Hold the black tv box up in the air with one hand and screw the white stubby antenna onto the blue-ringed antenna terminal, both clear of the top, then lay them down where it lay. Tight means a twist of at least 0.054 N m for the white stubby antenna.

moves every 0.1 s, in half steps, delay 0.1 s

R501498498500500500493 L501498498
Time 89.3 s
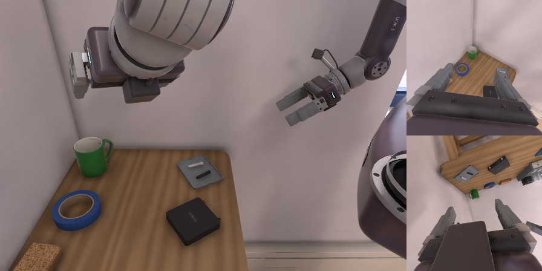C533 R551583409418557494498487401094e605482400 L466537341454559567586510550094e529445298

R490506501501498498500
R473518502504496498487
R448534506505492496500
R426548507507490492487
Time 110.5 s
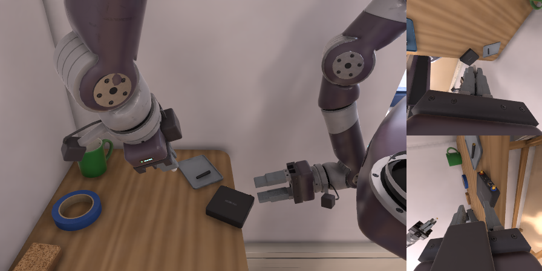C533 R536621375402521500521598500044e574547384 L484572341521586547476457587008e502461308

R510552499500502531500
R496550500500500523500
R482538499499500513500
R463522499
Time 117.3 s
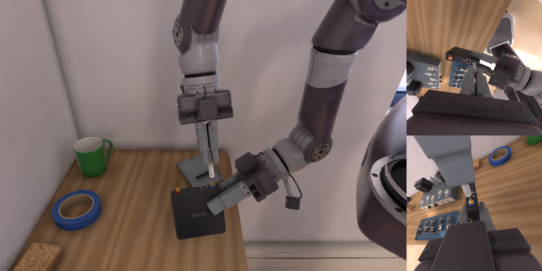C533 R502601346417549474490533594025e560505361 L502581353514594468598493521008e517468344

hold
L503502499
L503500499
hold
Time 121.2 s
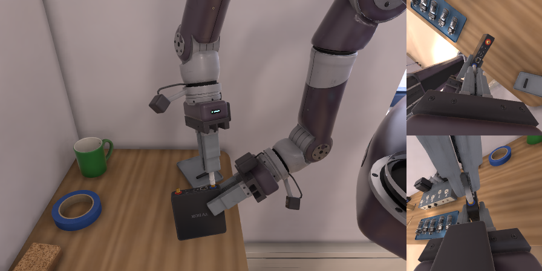C533 R502602345417549474490533594025e560505361 L502584352513594469479533592008e517470345

L504500498513606463500
L504500498513606463500
L505500496513600466500
R503496499502500501500 L505500496509564477500
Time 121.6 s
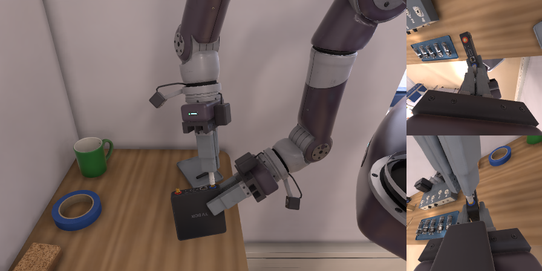C533 R502601346417549474490534594025e560505361 L502584352513594468555519581008e517470345

L505500496503526490500
R502496501 L504500498
hold
L504500498497498501511
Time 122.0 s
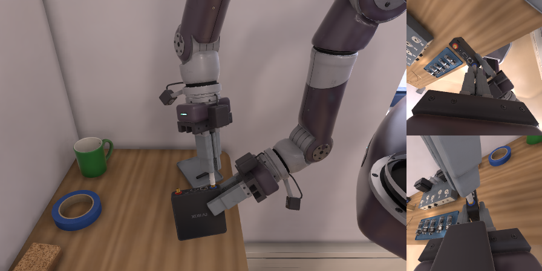C533 R502601345417549474490533594025e560505361 L502584352513594469572512569008e517469345

hold
hold
hold
L502498501499494502500
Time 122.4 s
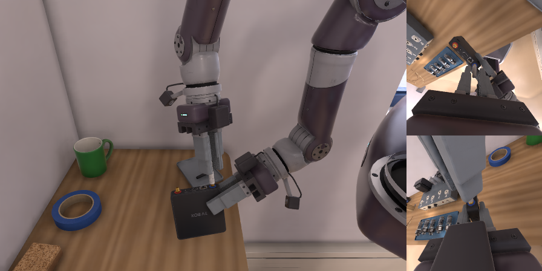C533 R502601346417549474490533594025e560505361 L502584352514594468571513569019e517470345

L502498501493458515500
L503498499487418529500
L503498499484398537500
L503498499484392537500
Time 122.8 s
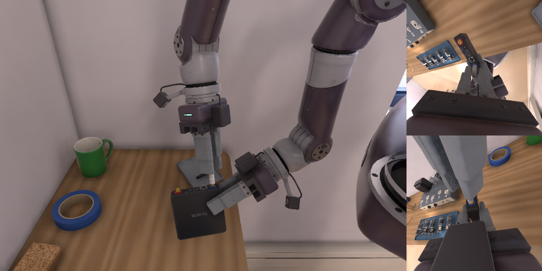C533 R502601346417549474490533594025e560505361 L502584352514594468537525589019e517470345

R503498499 L503498499484394537500
L503498499484394537500
L502498501483392539500
L502498501484392537500
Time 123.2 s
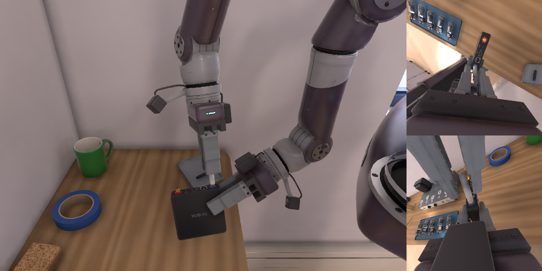C533 R502601346417549474490533594025e560505361 L502584352514594468458534584019e517470345

L503498499484392537500
L503498499483394536500
L503498499483394536500
L503498499484394537500
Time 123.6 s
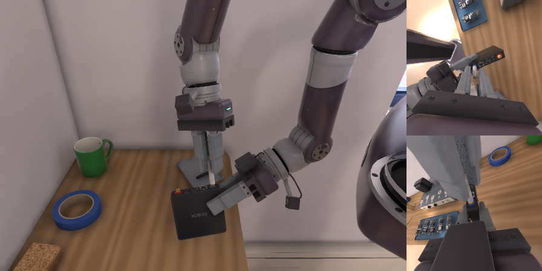C533 R502601346417549474490533594025e560505361 L502584352514594468409524533019e517470344

L503498499484394537500
L503498499484394537500
L503498499484392537500
L503498499484392537500
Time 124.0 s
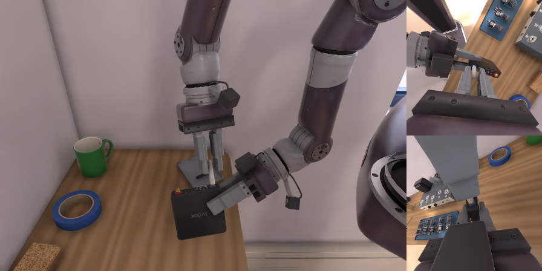C533 R502601346417549474490533594025e560505361 L502584352513594468409499458019e517470344

L503498499484394537500
L503498499484394537500
L503498499484392537500
L503498499484392537500
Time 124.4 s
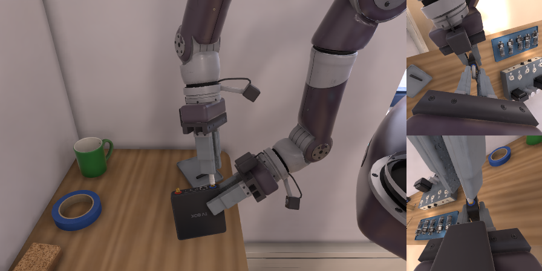C533 R502601346417549474490533594025e560505361 L502584352513594468479471407019e517470344

L503498499484394537500
L503498499484392537500
L502498501484392537500
L502498501484392537500
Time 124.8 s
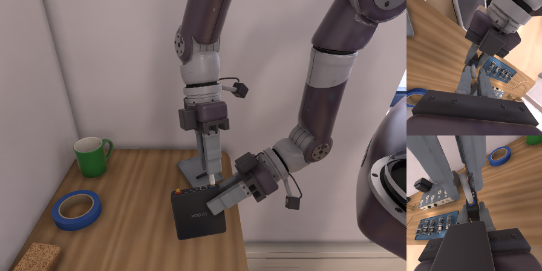C533 R502601346417549474490533594025e560505361 L502584352513594468548466419019e517470344

L503498499484394537500
L503498499484394537500
L503498499484394537500
L503498499484402535500
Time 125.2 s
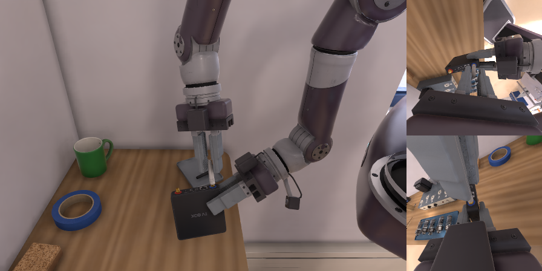C533 R502601346417549474490533594025e560505361 L502584352514594468596480483019e517470344

L503498499491436523500
L503500499497474510500
hold
hold
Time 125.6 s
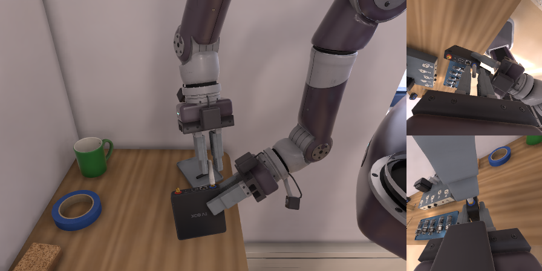C533 R502601346417549474490533594025e560505361 L502584352514594468595497531019e517471344

L503498499500502500481
hold
hold
hold
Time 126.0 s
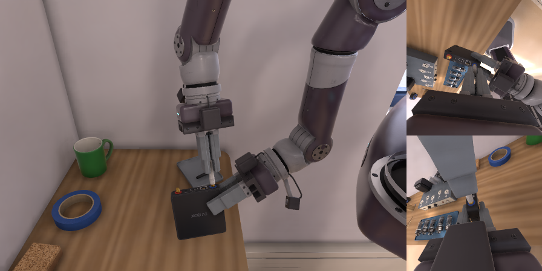C533 R502601346417549474490533594025e560505361 L502584352514594468595496530008e517471344

L503498499501506498500
L503498499507542485500
L503498499512582472500
L504498500514602464500
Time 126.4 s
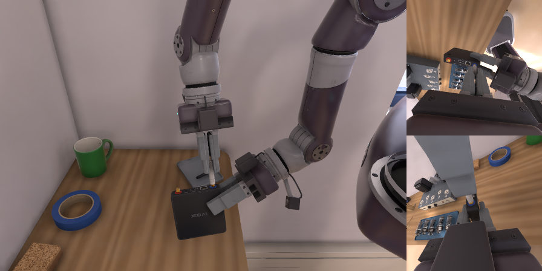C533 R502601346417549474490533594025e560505361 L502584352513594468599486501008e517471344

L504498500516606463500
L504498500516608463500
L503498499516608463500
L503498499516606463500
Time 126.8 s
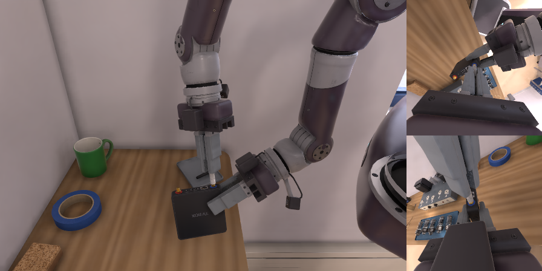C533 R502601346417549474490533594025e560505361 L502585352513594468564468430008e518471344

L504498498514606462500
L505496499514606462500
L505496499514606462500
L505498499514606462500
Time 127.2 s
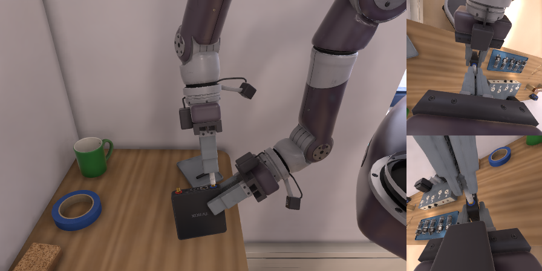C533 R502601346416549474490533594025e560505361 L502584352513594469499469405008e517470344

L504498498514608462500
L504498498514606462500
L504496498514606462500
L504496498514608462500
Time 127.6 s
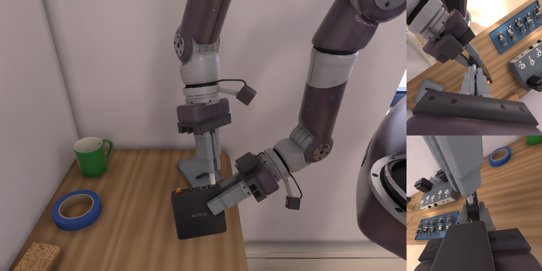C533 R502601346417549474490533594025e560505361 L502585352514594469420492441008e517471344

L504498498513608463500
L504498498514606464500
L504496498516608463500
L504496498516608463500
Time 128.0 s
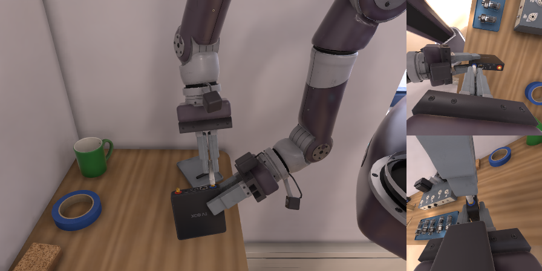C533 R502601346417549474490533594025e560505361 L502585352514594469401516505008e517471344

L504498498514606464500
L504498498514606464500
L504496498513608463500
R502498501500500500500 L504496498513608463500
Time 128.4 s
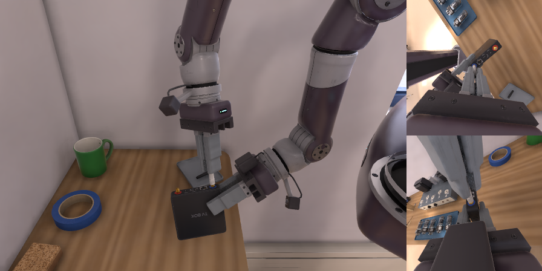C533 R502601345417549474490533594025e560505361 L502585352513594469441533574008e517471344

L504496498516606463500
L502498497516606463500
R503498499 L501498498513606463500
L503498499513608463500
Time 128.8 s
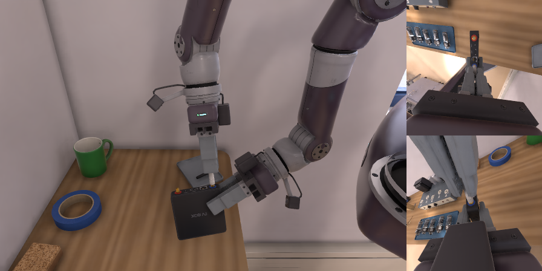C533 R502601346417549474490533594025e560505361 L502585352513594469528527592008e517471344

L503496499513600466500
L503496499509564477500
hold
hold
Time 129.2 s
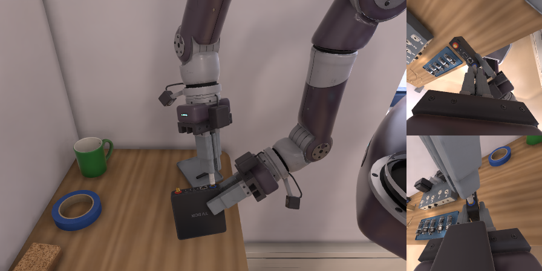C533 R502601346417549474490533594025e560505361 L502584352514594469571513569008e517470344

hold
L503498499500500500511
hold
hold
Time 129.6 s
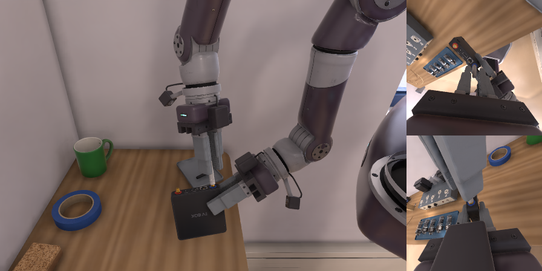C533 R502601346417549474490533594025e560505361 L502584352514594469571513569019e517470344

hold
L503498499495478509500
L503498499488436523500
L503498499485406533500
L503498499484394537500
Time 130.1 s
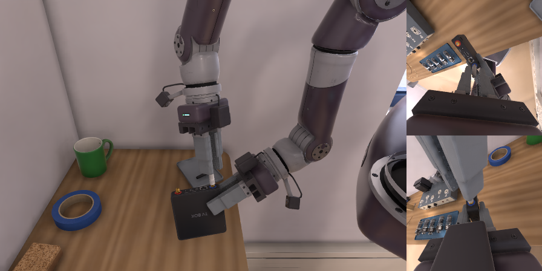C533 R502601346417549474490533594025e560505361 L502584352514594468546523586019e517471344

L503498499483392539500
L503498499483392539500
L502498501484394537500
L502498501484394537500
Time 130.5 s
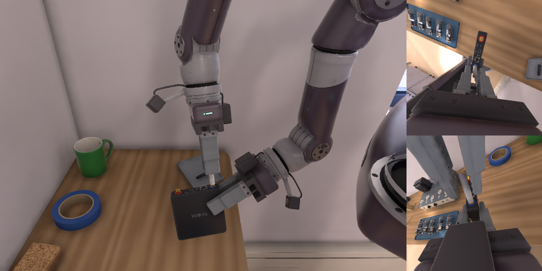C533 R502601346417549474490533594025e560505361 L502584352513594468477534591019e518471344

L503498499484392537500
L503498499484392537500
L503498499484392537500
L503498499483392536500
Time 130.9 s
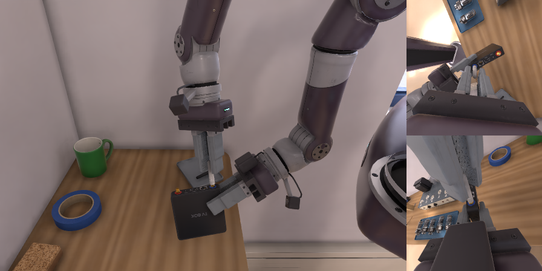C533 R502601346417549474490533594025e560505361 L502584352514594468413527542019e518471343

L503498499483394536500
L503498499484394537500
L502498501484394537500
L503498499484394537500
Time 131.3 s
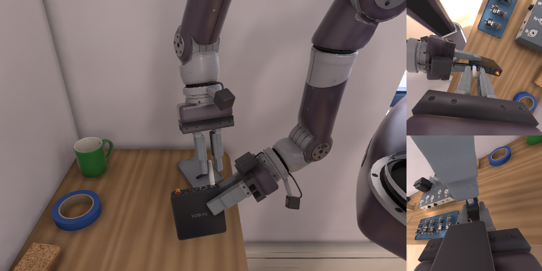C533 R502601346417549474490533594025e560505361 L502584352513594468410498457019e518471343

L503500499484394537500
L503498499484394537500
L503498499484392537500
L503498499484392537500
